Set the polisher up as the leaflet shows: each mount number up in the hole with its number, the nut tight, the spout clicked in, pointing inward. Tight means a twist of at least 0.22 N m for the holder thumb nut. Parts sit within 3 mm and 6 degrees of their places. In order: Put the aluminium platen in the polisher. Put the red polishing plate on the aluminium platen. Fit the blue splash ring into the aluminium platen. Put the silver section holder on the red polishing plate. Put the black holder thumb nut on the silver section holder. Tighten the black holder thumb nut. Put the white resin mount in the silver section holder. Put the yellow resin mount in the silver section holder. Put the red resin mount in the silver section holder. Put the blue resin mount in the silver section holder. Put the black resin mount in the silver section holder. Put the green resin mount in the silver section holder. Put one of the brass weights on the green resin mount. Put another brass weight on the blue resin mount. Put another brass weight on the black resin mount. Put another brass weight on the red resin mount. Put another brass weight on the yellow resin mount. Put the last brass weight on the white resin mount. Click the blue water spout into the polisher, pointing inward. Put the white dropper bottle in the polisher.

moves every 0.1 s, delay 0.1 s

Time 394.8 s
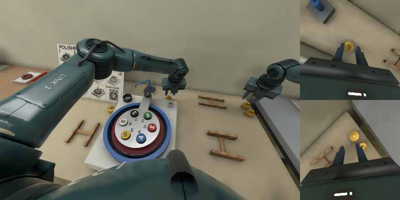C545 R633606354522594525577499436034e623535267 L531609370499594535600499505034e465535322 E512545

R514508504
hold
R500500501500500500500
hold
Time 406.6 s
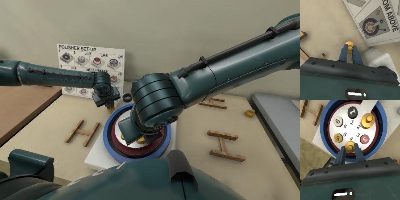C545 R495580293482594529584500554028e576508292 L447612350482594529584499554015e394532303 E512545

R549488517500510500500 L514449489500488500500
R552495518500511500500e550502477 L520452484500488501500e512477507
R553499518500511500500e548505474 L528459478500488501500e520476512
R553500519500511500500e545508472 L534465474500487500500e526477514
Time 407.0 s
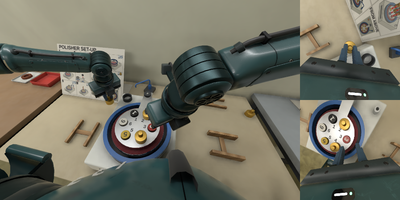C545 R513575300486594531591500542034e595508284 L452592345477594526574499567015e396525303 E512545

R554501519500510500500e543512471 L538473470500487500500e532480516
R554502518500510499500e539513469 L540479468499487500500e537481517
R554504518500511499500e534514469 L542486467499487500500e542483517
R553505519500511500500e530515469 L542491467500488500500e544486516
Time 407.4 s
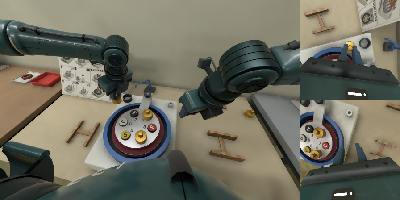C545 R535575308490594532596501528034e613513272 L468580333473594521561500580015e409516310 E512545

R553506519500511500500e527515470 L539495470500489500500e542489513
R553506518500511500500e522514471 L532498476500491500500e535492510
R553508518500511499500 L518499486500494499500
R553509518500511499500
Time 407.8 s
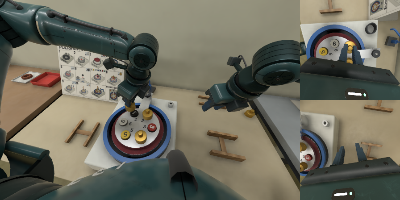C545 R558578316495594533599501512034e625519259 L483577321469594517547500588015e426511316 E512545

R552510518500511499500 L500500499499500500500
R553511518500511500500
R553512518501511500500
R552513518501511500500e506508487
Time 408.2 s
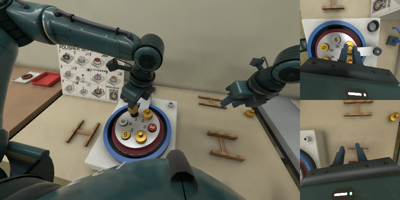C545 R580582323501594533600501496034e630525250 L485578320469594516546500589015e428511316 E512545

R550515517500510499500e504507492
R551517517500510499500e502507497
R550520517501511500500e501507500
R549521517501511500500
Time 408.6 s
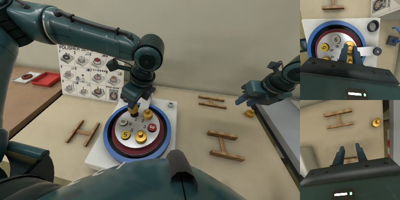C545 R602589331506594533598500481034e632529246 L485578320469594516546500589015e428511316 E512545

R548523516500511500500
R547526516500511499500
R543527515501510499500
R538527514501509500500
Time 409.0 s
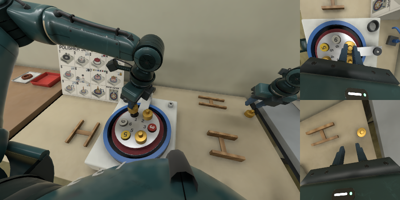C545 R623599338511594531594500465034e632533248 L485578320469594516546500589015e428511316 E512545

R530524511501508500500
R521519508500506499500
R511510504
R503503502
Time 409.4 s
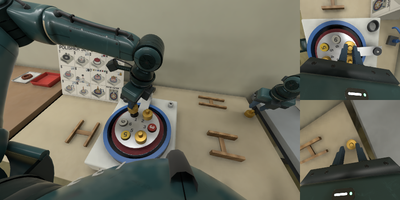C545 R636609342515594530589500455034e630537253 L485578320469594516546500589015e428511316 E512545

hold
hold
hold
R500508500 L501506500
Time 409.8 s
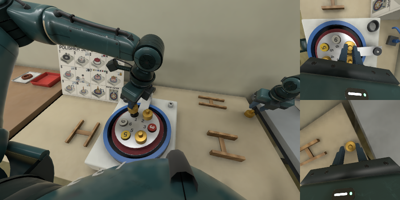C545 R637610343516594530589500454034e630537254 L485578320469594516546500589015e428511316 E512545

R499515500e498501504 L502513500501500499500
R499518500500501501500 L502515500
R499513501 L501511500
R500509500 L500507500
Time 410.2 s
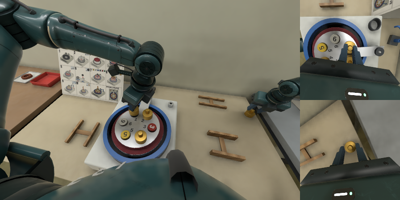C545 R637614343515594530589500454034e630538255 L486582320470594517546499589015e428513317 E512545

L500504500
R500500500
L500500500
R500500500500500500466 L500501500500500500512
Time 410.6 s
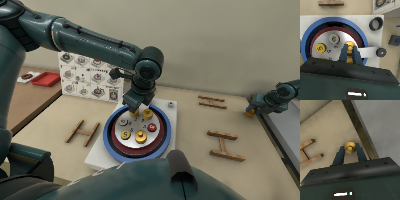C545 R637617343515594530589500454034e629539256 L486584320470594517546499589015e429514317 E512545

hold
hold
hold
hold
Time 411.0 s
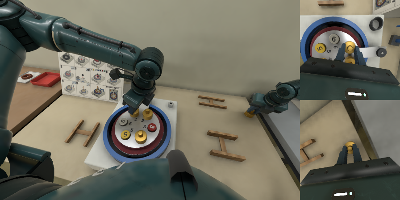C545 R637617343515594530589500454016e629539256 L486584320470594517546499589027e429514318 E512545

hold
R500495500 L500494500
R500485500 L500482500
R491475498501499500500 L490479504
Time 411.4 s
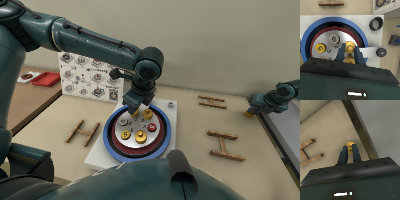C545 R637616343515594530589500454015e629539256 L485583320470594516546499589027e429514317 E512545

R475470493501498500500 L471487509e469496489
R462471489500498499500 L456499514e456503485
R455474487500497500500 L449507517e452510482
R453478487500497500500 L449511517
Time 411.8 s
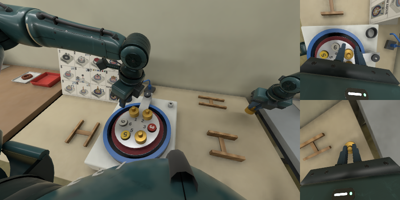C545 R628606340515594531590500456015e631534251 L475578323470594516546499589027e417513313 E512545

R452480486500497500500 L449511517500500501500
R451482486499497500500 L449512517
R450483486499497501500 L449512517
R450484487500497501500 L452511516
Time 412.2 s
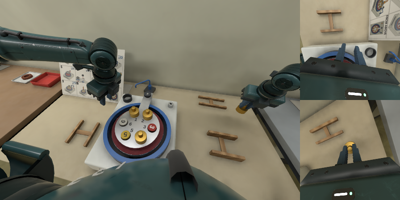C545 R608597334514594531591500460015e631531250 L454583331470594516546499589027e397520303 E512545

R450485486500497500500e493488512 L457510514e474513475
R450486486500497500500e491486515 L470507510
R450487486 L486503505
R449488485499498501500
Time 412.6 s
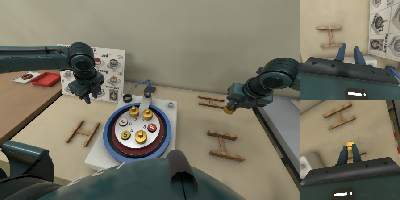C545 R587591328513594532593500463015e629526255 L436587336470594516546499589027e386526293 E512545

R449488485499497500500
R450489486500497500500
R449490486500497500500e478484527
R449490485500497500500
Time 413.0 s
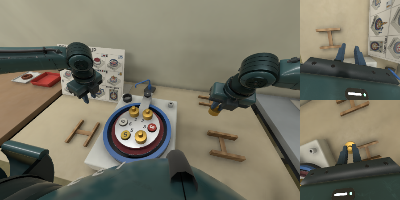C545 R566586322511594532594500467015e622522265 L435587337470594516546499589027e386526292 E512545

R449491485500497500500
R449492485500497501500
R448493486500497501500
R449493486500497500500e459487527
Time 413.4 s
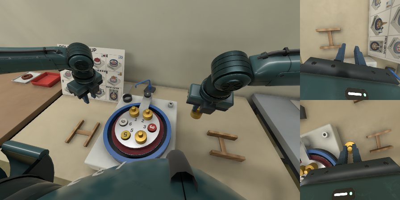C545 R544582316510594533596500471015e609516277 L435587337470594516546499589027e386526292 E512545

R448494485500497500500e455487525
R448494485500497500500e454489522
R449495486500497500500e452492519
R452496487500497500500e454493515
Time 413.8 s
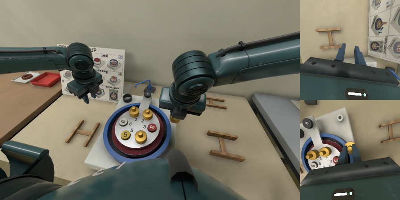C545 R522579310509594533597500475015e591511288 L435587337470594516546499589027e386526292 E512545

R456497487500497501500
R469498490
R486499496
hold
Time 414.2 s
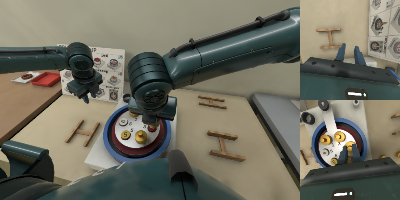C545 R505578304508594533598500478015e573509293 L435587337470594516546499589027e386526292 E512545

hold
hold
R500506499500499499500
R501513499
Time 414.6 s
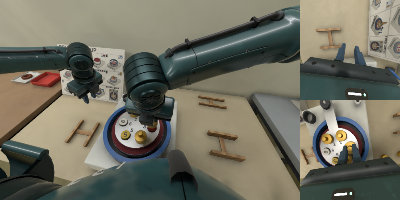C545 R504578304507594533598500478015e573509293 L435587337470594516546499589027e386526292 E512545

R501515499
R500511499
R500507499
R500504500499500500512
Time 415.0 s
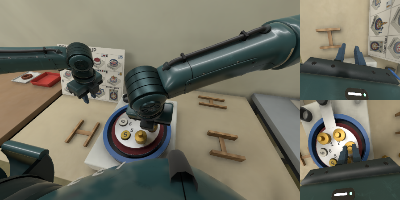C545 R504584304508594533598500479015e572512294 L435587337470594516546499589027e386526292 E512545

R500502500
hold
hold
R500497500
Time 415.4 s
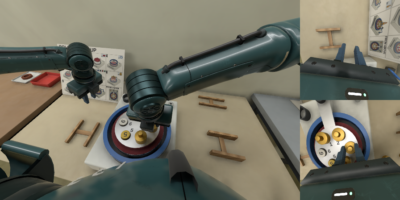C545 R504585304508594533598499479027e572513295 L435587337470594516546499589027e386526292 E512545

R500485500
R500472500
R500468500
R500473500
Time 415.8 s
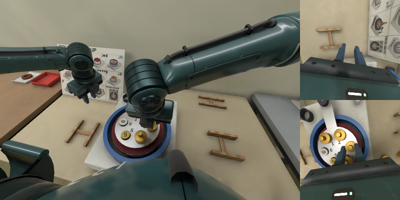C545 R504579304507594533598500479027e573510293 L435587337470594516546499589027e386526292 E512545

R500484500
hold
hold
hold
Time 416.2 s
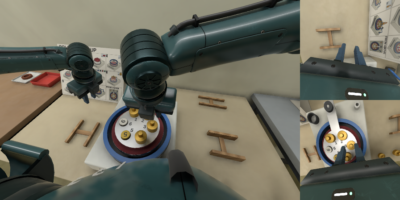C545 R504571304508594533598499479027e574507292 L435587337470594516546499589027e386526292 E512545

B500501500
B500504500
B500508500
B500512500
B500516500
